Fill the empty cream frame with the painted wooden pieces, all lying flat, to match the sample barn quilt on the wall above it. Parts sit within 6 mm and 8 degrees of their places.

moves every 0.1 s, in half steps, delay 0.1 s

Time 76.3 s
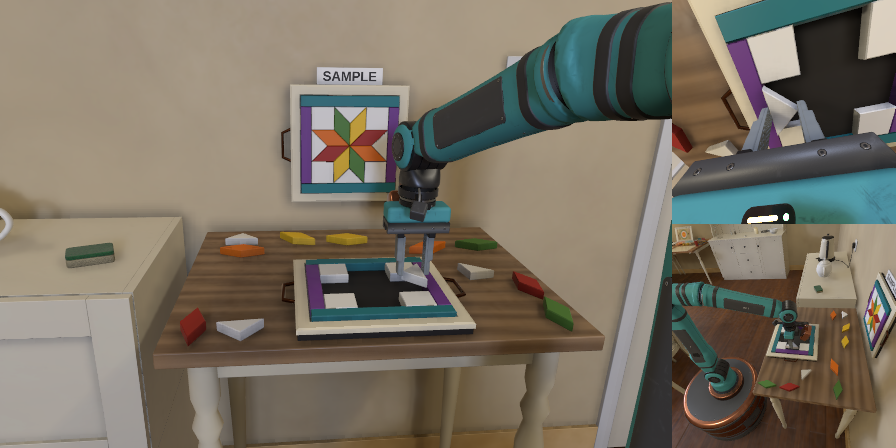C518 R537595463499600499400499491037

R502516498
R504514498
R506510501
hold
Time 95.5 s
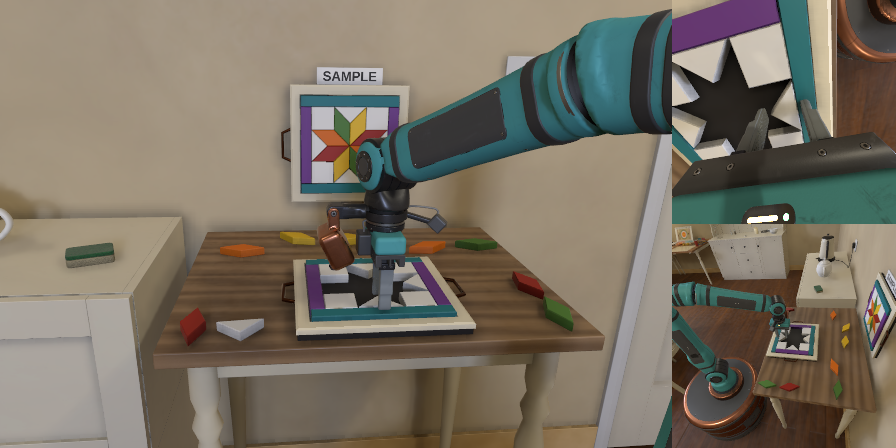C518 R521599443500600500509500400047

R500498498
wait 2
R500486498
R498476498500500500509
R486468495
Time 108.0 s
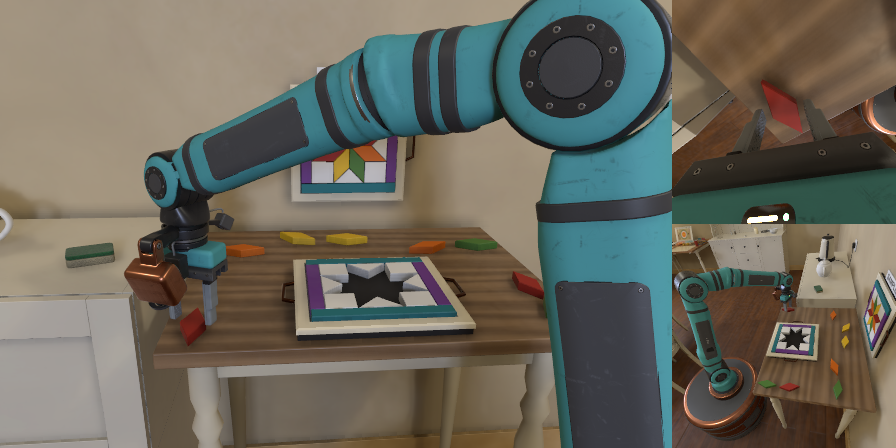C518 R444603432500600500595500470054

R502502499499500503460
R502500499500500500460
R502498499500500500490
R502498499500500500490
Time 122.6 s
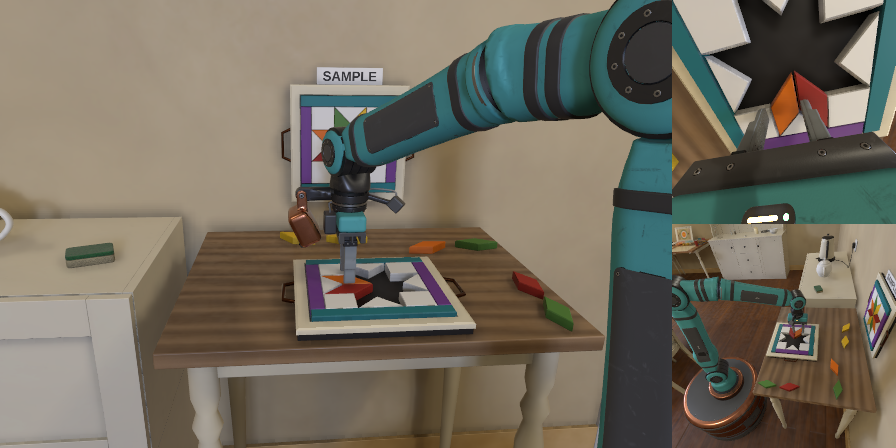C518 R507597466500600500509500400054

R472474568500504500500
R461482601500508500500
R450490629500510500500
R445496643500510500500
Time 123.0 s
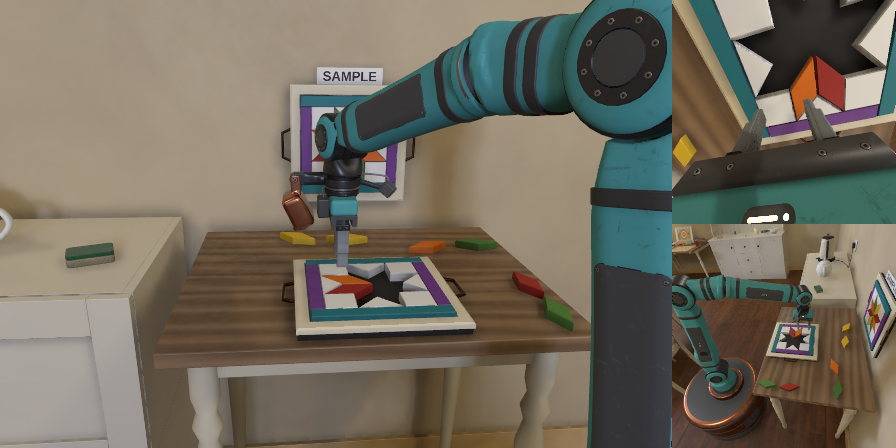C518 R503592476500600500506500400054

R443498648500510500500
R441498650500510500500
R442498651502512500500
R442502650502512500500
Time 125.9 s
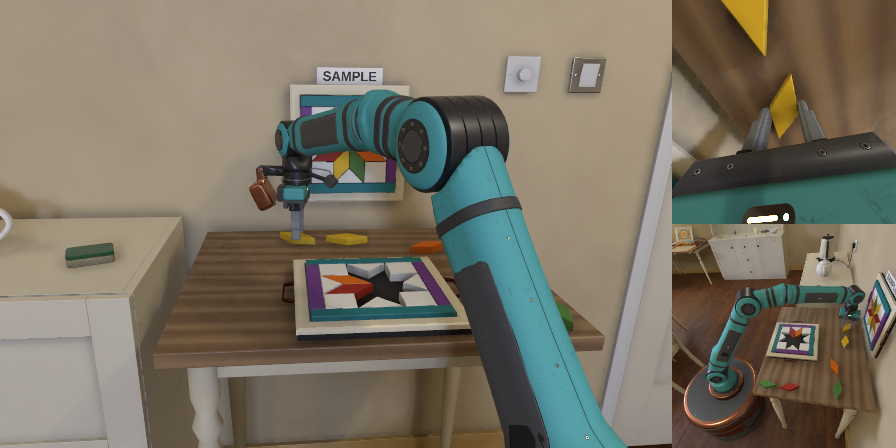C518 R479604537500600500491500400037

R507430485500506500500
R513432467500514500500
R526444435500528500500
R538460406500542500500
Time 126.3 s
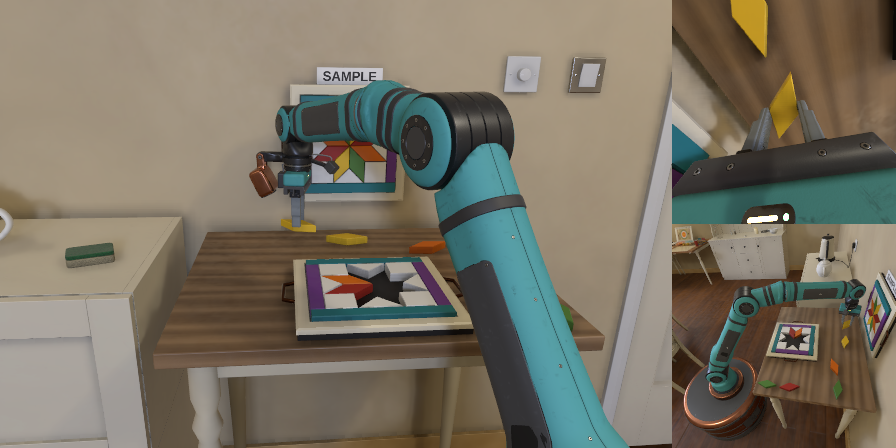C518 R480592534500600500486500401037

R549476382500552500500
R555488371500558500500
R555496365500562500500
R557496363500562500500
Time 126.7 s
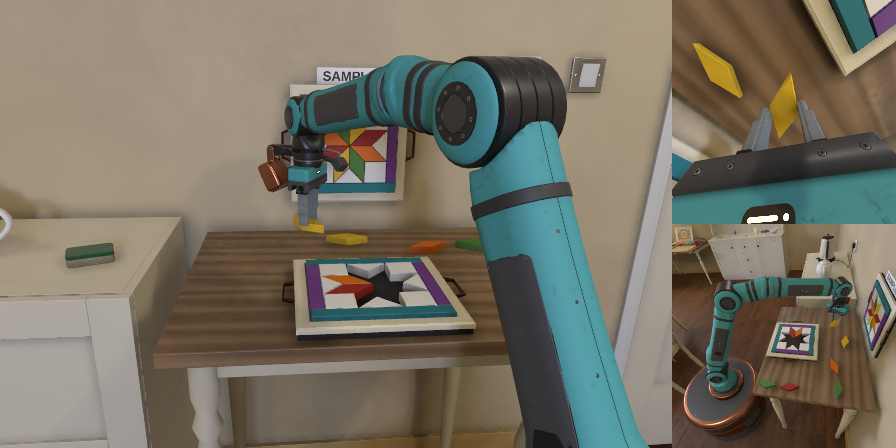C518 R487589516500600500459500409037

R557496362497562499500
R558496363497562500500
R557498364499562498500
R556498366500562500500
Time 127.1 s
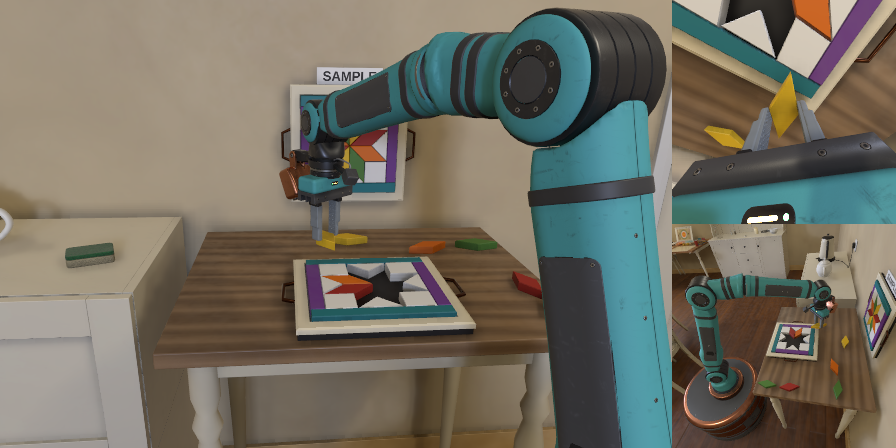C518 R499589489500600500424500435037

R556496363500562500500
R554498366500562500500
R553508372498558499500
R547520383498554499500
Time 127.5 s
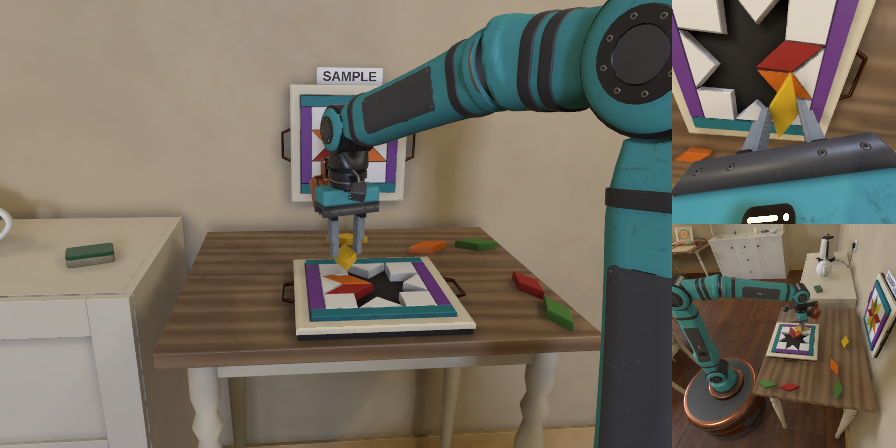C518 R507589468500600500407500464037

R536524410498542499500
R524522440500528500500
R514512468500514500500
hold
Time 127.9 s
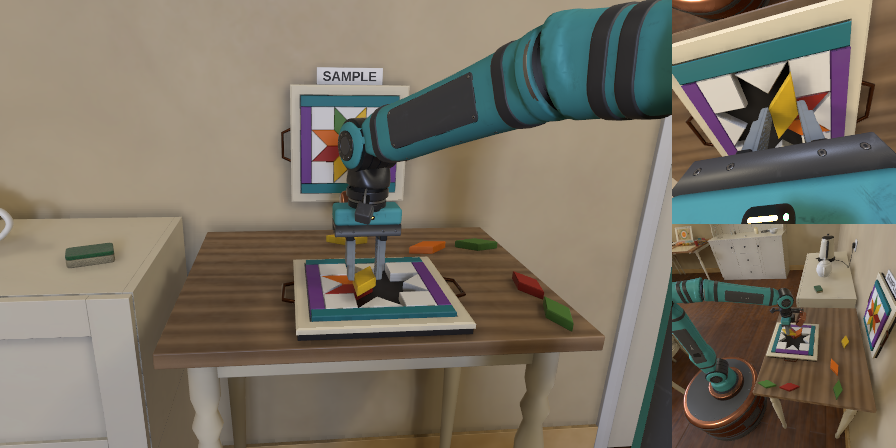C518 R514593450500600500400500492037

hold
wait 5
R500502500
R500508502
R502514502
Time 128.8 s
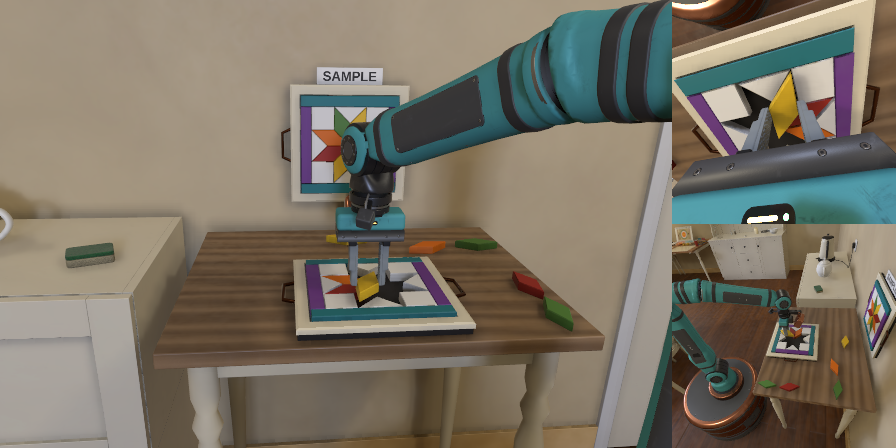C518 R515594449500600500400500493037

R502516500
R500514496500498500500
R496514494500496500500
R496510494500496500500
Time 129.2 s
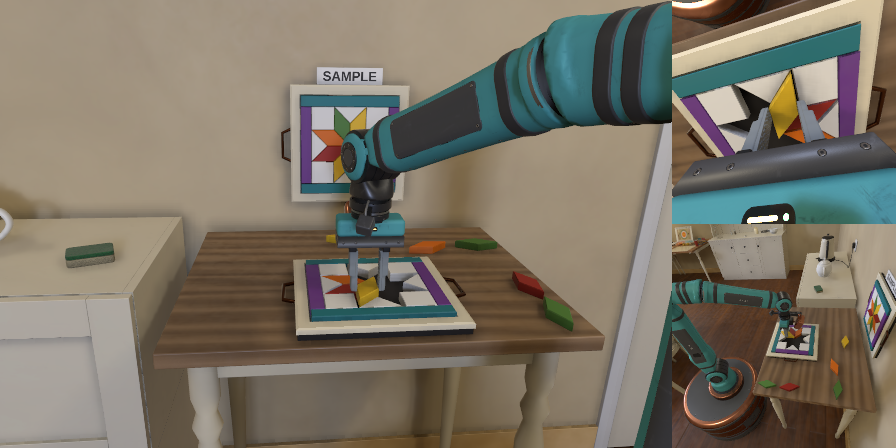C518 R515597450500600500400500493037

R498506496
hold
hold
hold
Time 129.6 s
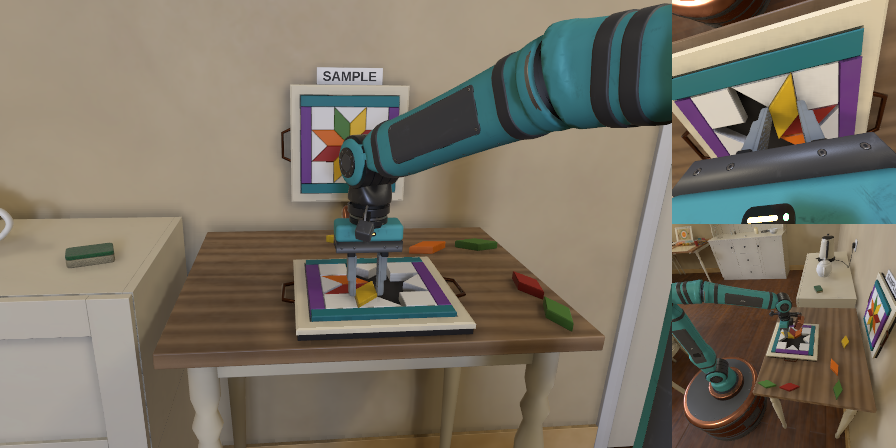C518 R514598449500600500400500491037

R502498498500500500510
R502498498500500500508
hold
R500498498
hold
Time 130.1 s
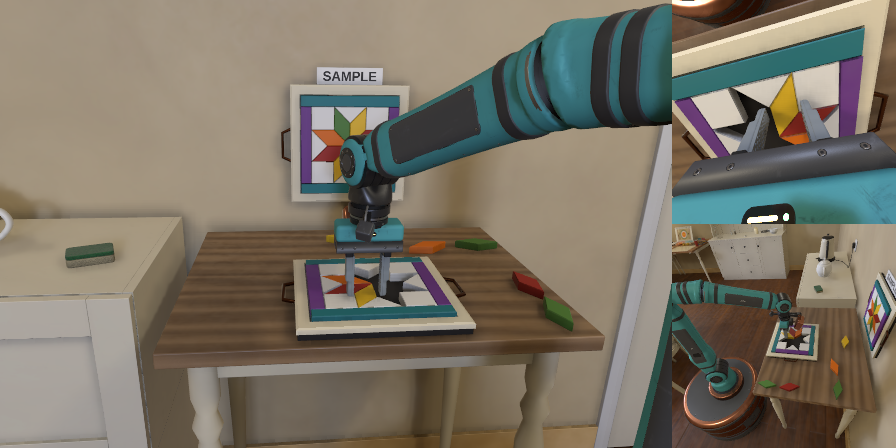C518 R515598449500600500400500491045

hold
R500486498
R504476498500500500509
R516468497500498500500
R534468497500496500500
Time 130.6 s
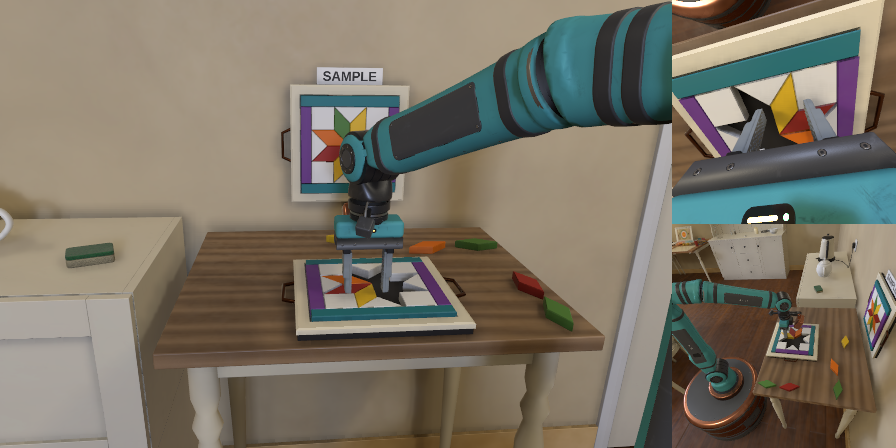C518 R515596449500600500400500491054

R567472496500490500500
R599478494500486500500
R628488490500484500500
R643494490502482500500
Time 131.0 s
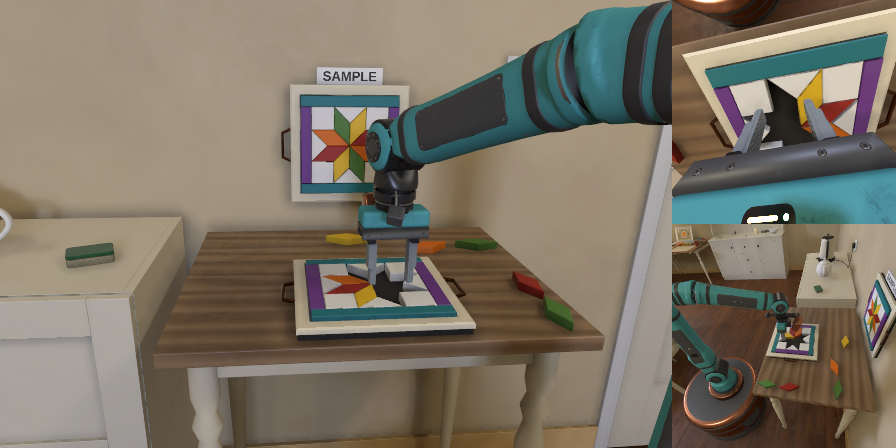C518 R527592448500600499401500485054

R650498488502480498500
R651498488500480498500
R650498489500480498500
R651498490501480498500
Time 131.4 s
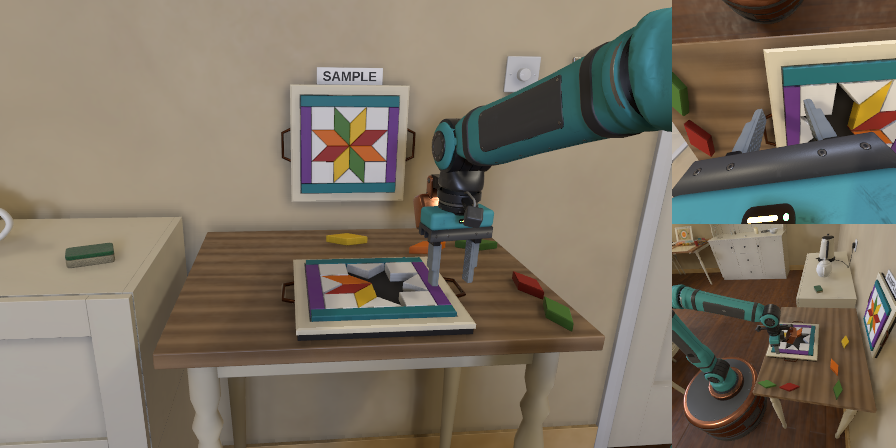C518 R554591447499600500404499473054

R651500490501480498500
R651502488501480498500
R644516490499480497500
R631528489499482497500
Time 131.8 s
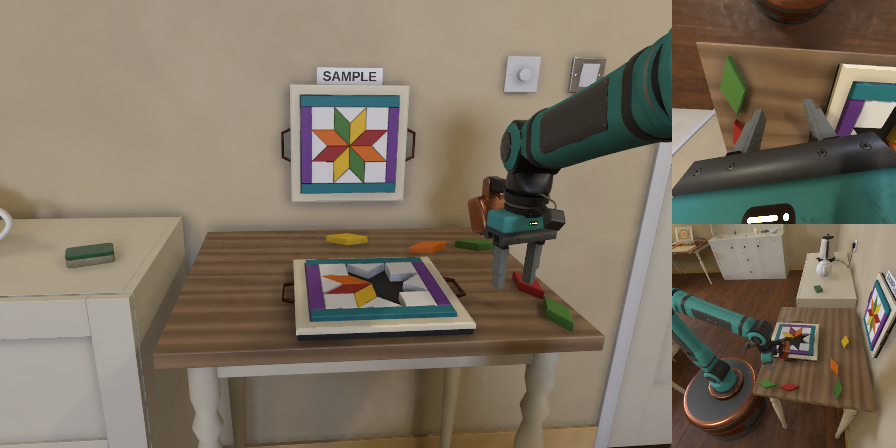C518 R583592445498600500408499460054

R601534493499486497500
R569528494502490496500
R536516495
R515506497
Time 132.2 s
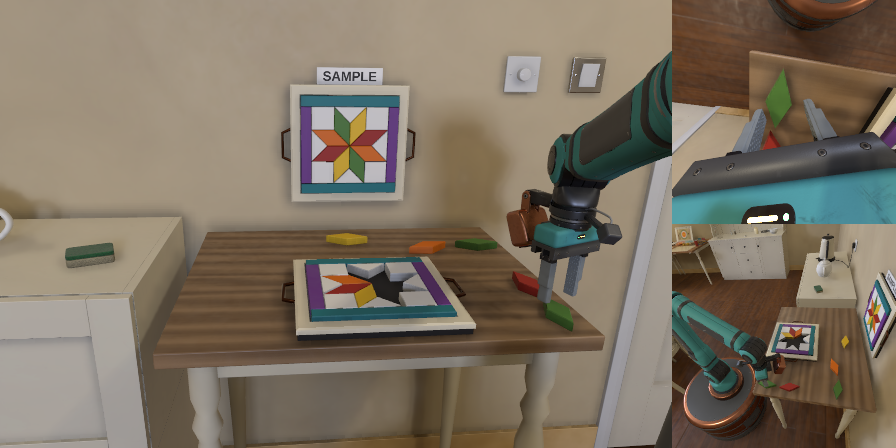C518 R597597444499600500411499454054

hold
hold
hold
R503510499
R507524499500498500500
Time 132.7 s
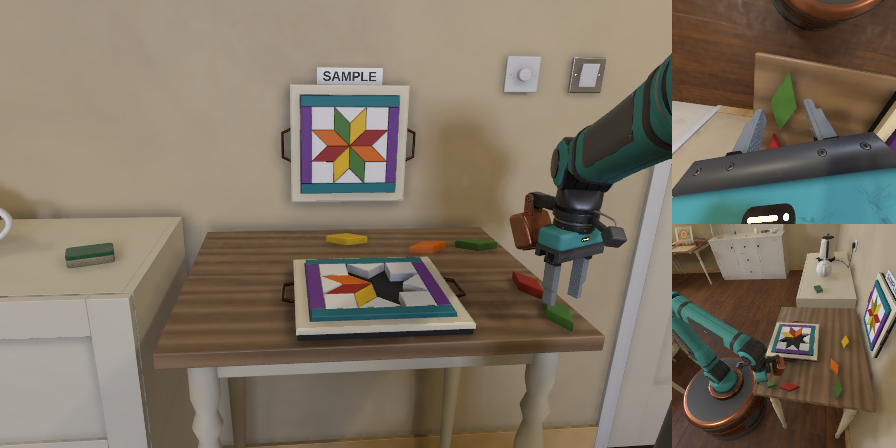C518 R598598444500600500411500454054

R507530499
R505526498
R501516498
R499508497500500500460
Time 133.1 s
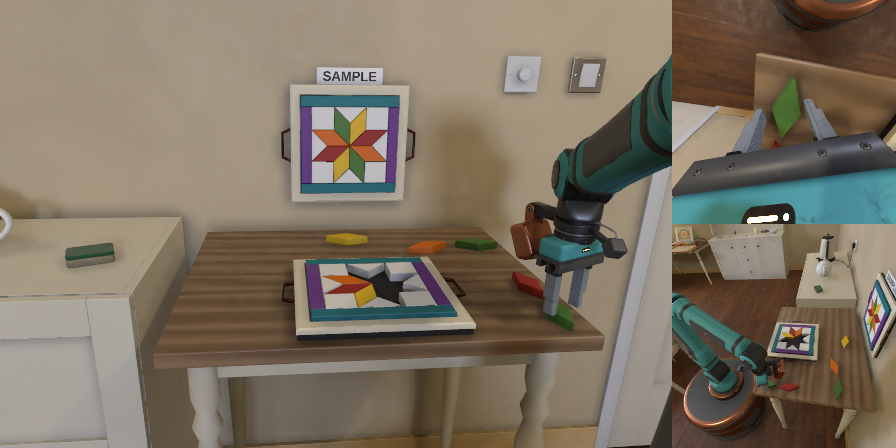C518 R599603444500600500412500453054

R498502499500500500460
R501498498500500500460
R501498498500500500490
R501498498500500500490
